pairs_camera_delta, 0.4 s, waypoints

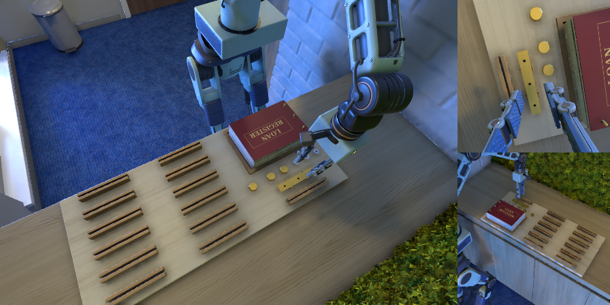R 209 30 635, -12 44 89, -52 -79 32, 36. Base. Camera 687, 3 -49 -87

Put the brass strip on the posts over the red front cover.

position x=-1 y=+40 z=+68 rotation rx=-2.5 ry=+6.0 rz=-0.6 | base forward=+0 left=+0 turn_left=+0.0
